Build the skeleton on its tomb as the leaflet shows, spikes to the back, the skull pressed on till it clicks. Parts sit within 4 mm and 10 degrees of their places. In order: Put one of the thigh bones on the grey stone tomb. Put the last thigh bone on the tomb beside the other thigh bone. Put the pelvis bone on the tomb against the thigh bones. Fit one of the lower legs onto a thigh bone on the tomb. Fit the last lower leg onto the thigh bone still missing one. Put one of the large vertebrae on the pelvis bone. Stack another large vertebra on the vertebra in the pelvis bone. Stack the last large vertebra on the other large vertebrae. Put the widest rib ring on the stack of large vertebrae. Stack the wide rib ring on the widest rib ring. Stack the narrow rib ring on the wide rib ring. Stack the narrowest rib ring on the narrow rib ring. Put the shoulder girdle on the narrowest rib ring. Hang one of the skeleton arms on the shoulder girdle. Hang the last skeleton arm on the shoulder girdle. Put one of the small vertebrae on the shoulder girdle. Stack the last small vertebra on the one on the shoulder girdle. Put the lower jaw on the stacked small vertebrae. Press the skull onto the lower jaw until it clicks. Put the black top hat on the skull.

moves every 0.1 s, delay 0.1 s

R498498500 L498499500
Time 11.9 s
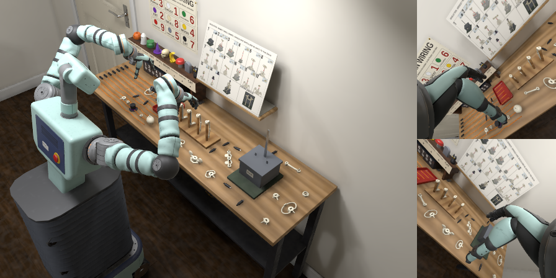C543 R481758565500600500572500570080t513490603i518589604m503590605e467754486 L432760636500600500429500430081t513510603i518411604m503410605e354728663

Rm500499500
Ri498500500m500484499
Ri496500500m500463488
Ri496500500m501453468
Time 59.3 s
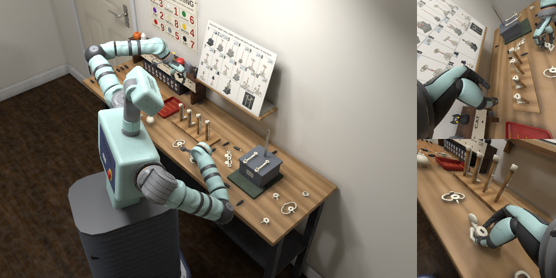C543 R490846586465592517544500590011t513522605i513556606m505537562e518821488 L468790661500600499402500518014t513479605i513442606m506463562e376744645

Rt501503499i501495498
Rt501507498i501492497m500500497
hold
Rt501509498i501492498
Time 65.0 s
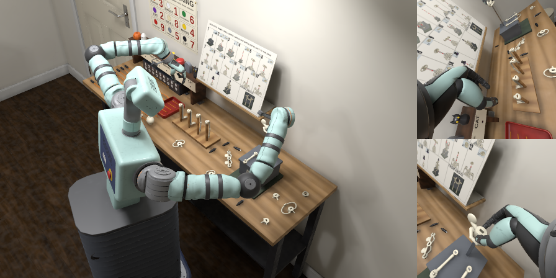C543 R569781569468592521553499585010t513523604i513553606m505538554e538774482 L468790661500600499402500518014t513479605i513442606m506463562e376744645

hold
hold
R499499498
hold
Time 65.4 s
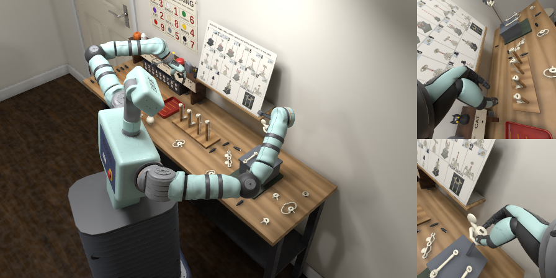C543 R569781569468592521553499585009t513523604i513553606m505538554e538774482 L468790661500600499402500518014t513479605i513442606m506463562e376744645

hold
R499508498
R499518498
R500523498
R499526498
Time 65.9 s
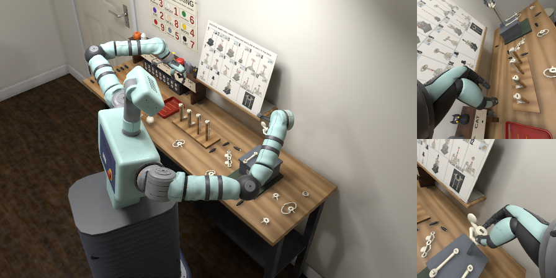C543 R569786569468592521553499585009t513523604i513553606m505538554e538777481 L468790661500600499402500518014t513479605i513442606m506463562e376744645

R499526498
R499526499
R499526499
R500527498
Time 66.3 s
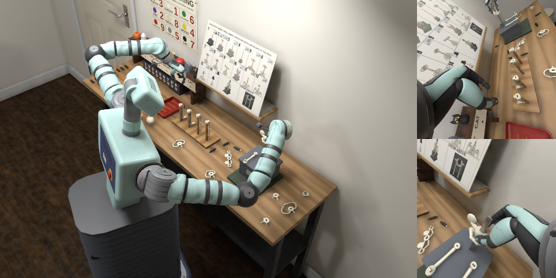C543 R569798569468592521553499585009t513523604i513553606m505538554e537785480 L468790661500600499402500518014t513479605i513442606m506463562e376744645

R500527498
R499526499
R499526499
R499524498
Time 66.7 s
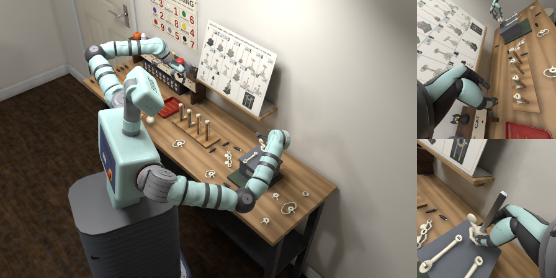C543 R569811569468592521553499585009t513523604i513553606m505538554e535792479 L468790661500600499402500518014t513479605i513442606m506463562e376744645

R499518498
R499510499
R499504499
hold
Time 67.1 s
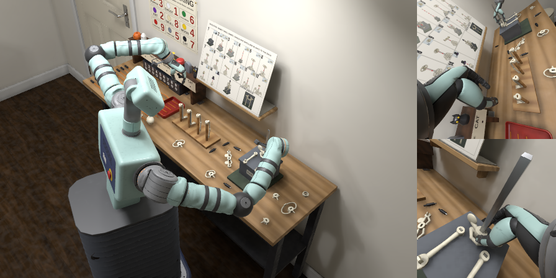C543 R569819569468592521553499585009t513523604i513553606m505538554e533797479 L468790661500600499402500518014t513479605i513442606m506463562e376744645

hold
Rt500506499i501493499
Rt500502500i500498500
Rt500499500i500501500
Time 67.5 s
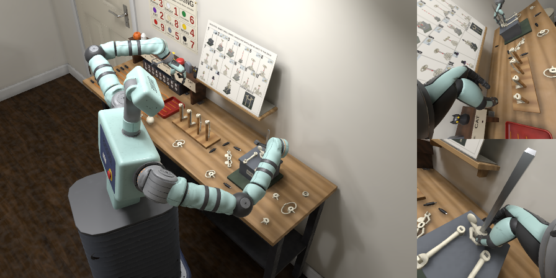C543 R569820569468592521553499585009t513523604i513554606m505538554e533797479 L468790661500600499402500518014t513479605i513442606m506463562e376744645

Rt500499500
Rt500498500i500502500
Rt500498500i500502500
Rt500496500i500505500m500500501
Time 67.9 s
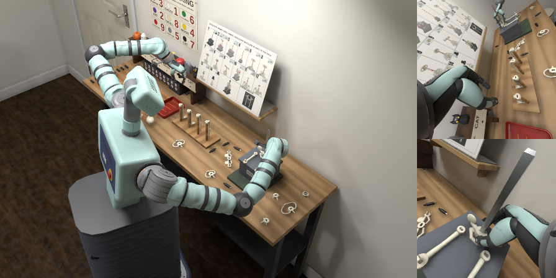C543 R569820569468592521553499585012t512522605i513555606m505538554e533797479 L468790661500600499402500518014t513479605i513442606m506463562e376744645

Rt500497500i500504499m500499504
Rt500499500m500499505
Rm500500505
R500497498m500500504
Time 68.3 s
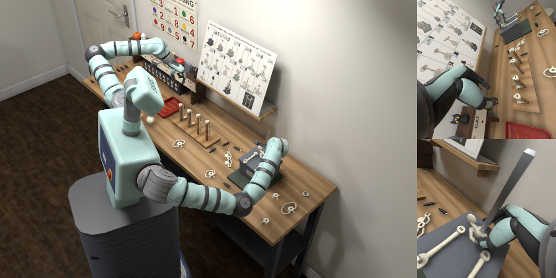C543 R569820569468592521553499585017t512519605i513560605m505537557e533797479 L468790661500600499402500518014t513479605i513442606m506463562e376744645

R501491497m500500503
R504485496
R513484490
R521486485i500499500m500500501
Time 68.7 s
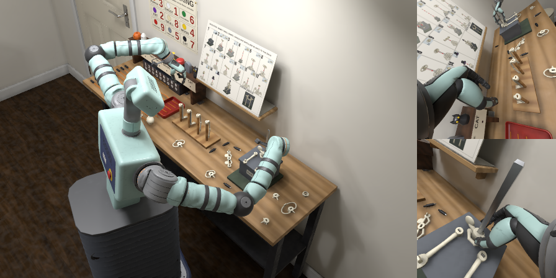C543 R570816568468592521553499585017t512519605i513560605m505537561e534795479 L468790661500600499402500518014t513479605i513442606m506463562e376744645

R522487482
R517487480
R503485480
R489484481500498500500
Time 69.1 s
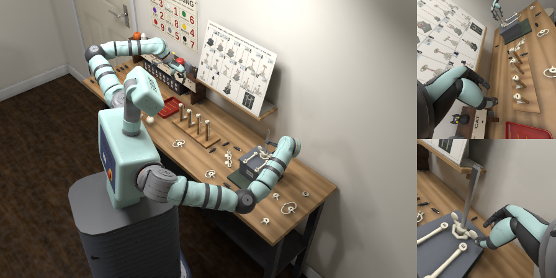C543 R579811561468592521553499585016t512519605i513560605m505537562e535790477 L468790661500600499402500518014t513479605i513442606m506463562e376744645

R476482483500495499500
R465481485499491499500
R457483489499488499500
R452487493499487498500
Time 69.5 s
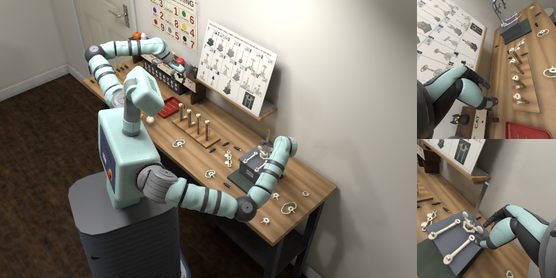C543 R569804554468593519547498588016t512519605i513559605m505537562e535789467 L468790661500600499402500518014t513479605i513442606m506463562e376744645

R451492497498486498500e497503492
R453496501498486498500
R460498506499489499500
R471500511500491500500
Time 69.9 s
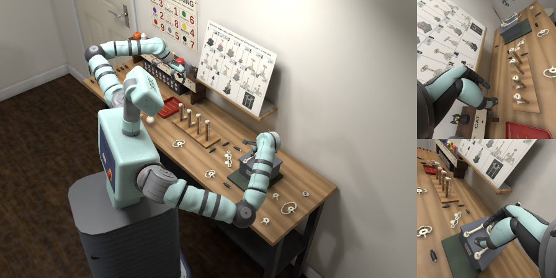C543 R549800552470595510528499596016t512519605i513559605m505537562e534790462 L468790661500600499402500518014t513479605i513442606m506463562e376744645

R484500517500492500500
R497501521500494499500
R505501521500495499500
R508500517500495499500
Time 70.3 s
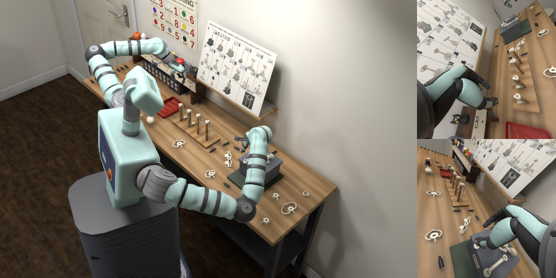C543 R542801560470595506517499599016t512519605i513559605m505537562e535790469 L468790661500600499402500518014t513479605i513442606m506463562e376744645

R505499508
R501499501
hold
hold
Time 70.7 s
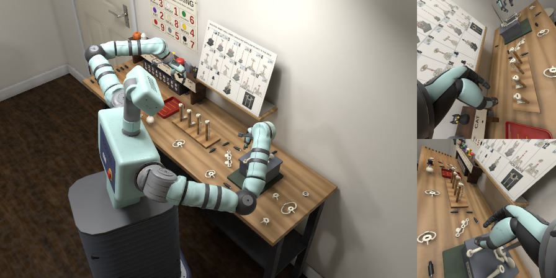C543 R544802565470595504513499599016t512519605i513559605m505537562e535789475 L468790661500600499402500518014t513479605i513442606m506463562e376744645

B500501500
B499507505
B497518513
B495531522
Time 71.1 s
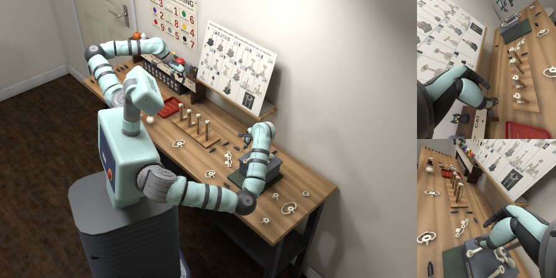C543 R544802566470595505512499599016t512519605i513559605m505537562e535789477 L467789662500600500402500517014t513479605i513442606m506463562e375744646

B494542531
B492550537
B490556541
B489559544
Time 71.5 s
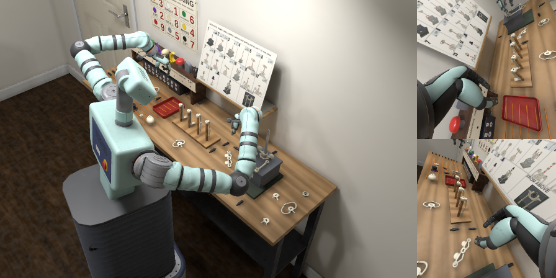C543 R529802592470595502503499600016t512519605i513559605m505537562e529789502 L444790681500600499400500508014t513479605i513442606m506463562e353744656

B490560544
B490557542
B491552539
B493543532
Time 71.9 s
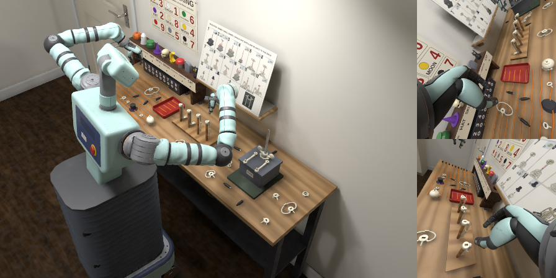C543 R502802628470595498490499599016t512519605i513559605m505537562e515789538 L406790704500600499400500495014t513479605i513442606m506463562e321744667

B495533524
B497521516
B499509507
hold
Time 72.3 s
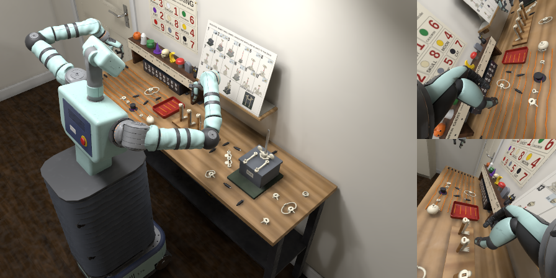C543 R485802647471596495482499598016t512519605i513559605m505537562e504790559 L382790716501600499401500487014t513479605i513442606m506463562e300744672

hold
hold
hold
hold
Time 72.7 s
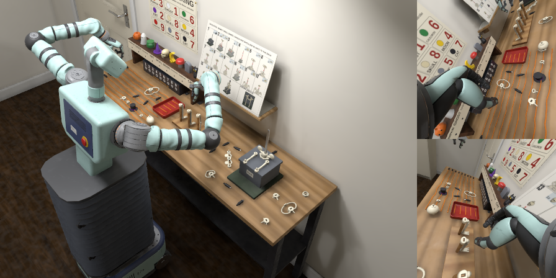C543 R486802646470595496482499598016t512519605i513559605m505537562e504789559 L384789715500600500401500487014t513479605i513442606m506463562e301744672

hold
hold
hold
R499499500500498500500
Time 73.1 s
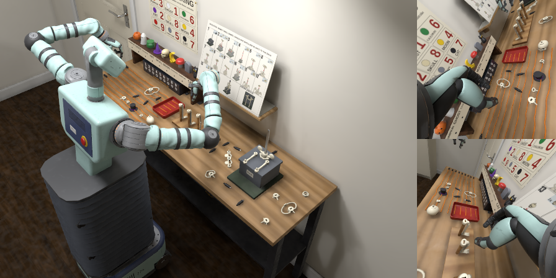C543 R485802647471595495482499598016t512519605i513559605m505537562e504789559 L383790716500600499401500487014t513479605i513442606m506463562e301744672

R496500502500495499500
R493501503501492498500
R493501504501489497500
R492501505501487497500
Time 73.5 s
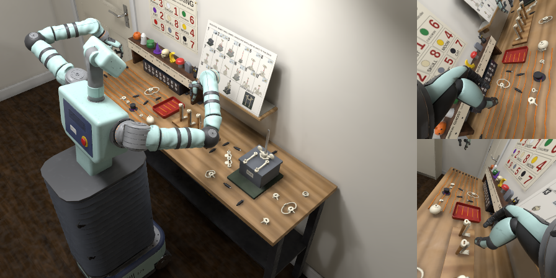C543 R484802648472596494475499597016t512519605i513559605m505537562e504789561 L383790715500600499401500487014t513479605i513442606m506463562e301744672

R491502506501485497500
R491502506502484497500
R491502505502483497500
R491502505502483497500
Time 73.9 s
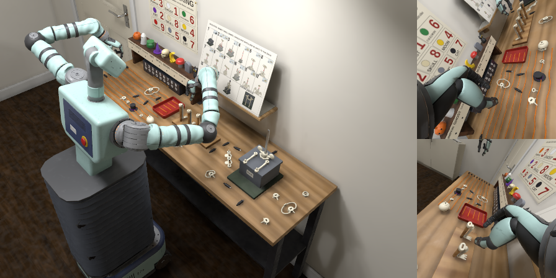C543 R480804651479597490454499589016t512519605i513559605m505537562e501789568 L383790715500600499401500487014t513479605i513442606m506463562e301744672

R491502505502484497500
R491502505503484497500
R492502505503484497500
R492501505503484497500
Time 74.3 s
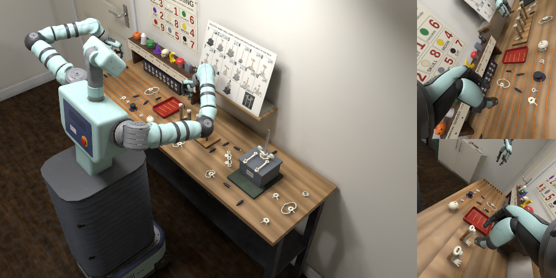C543 R477806654486598488432499573016t512519605i513559605m505537562e498788575 L383790715500600499401500487014t513479605i513442606m506463562e301744672

R491502505503483497500
R491503505503484497500
R491502505503485498500
R492501504502487499500
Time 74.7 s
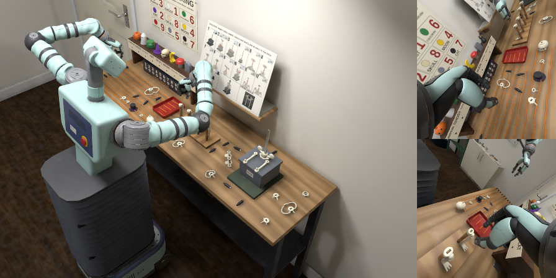C543 R473808657494599490414500551016t512519605i513559605m505537562e493786584 L383790715500600499401500487014t513479605i513442606m506463562e301744672

R494501503502490499500
R495500501502493499500
R496500500501495499500
hold
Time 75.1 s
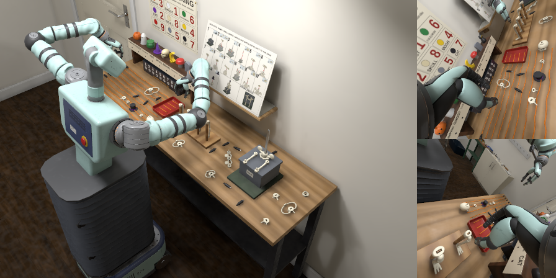C543 R470808659496600492408500539016t512519605i513559605m505537562e491786587 L383790715500600499401500487014t513479605i513442606m506463562e301744672

hold
R500498499
hold
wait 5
R499505495
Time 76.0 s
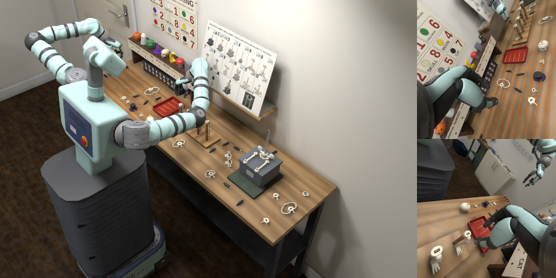C543 R470809659497600492407500537016t512519605i513559605m505537562e490785588 L383790715500600499401500487014t513479605i513442606m506463562e301744672

R497512491
R497515490
R498516492501501501500
R498514495
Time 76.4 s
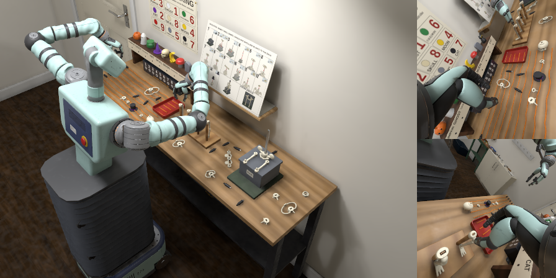C543 R469813657497600492407500537016t512519605i513559605m505537562e491790585 L383790715500600499401500487014t513479605i513442606m506463562e301744672

R499510497500500500500
R499508498
R499506498
R500503498
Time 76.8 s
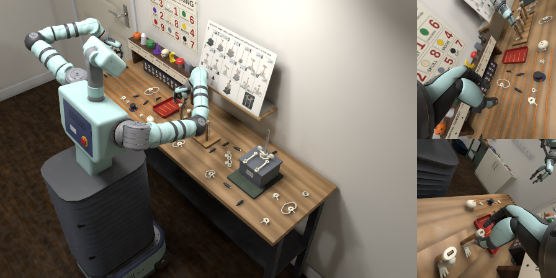C543 R469820656496600492408500538016t512519605i513559605m505537562e490795583 L383790715500600499401500487014t513479605i513442606m506463562e301744672

hold
hold
Rt501504500i500498500
Rt501506500i500496500
Rt500506500i500496500
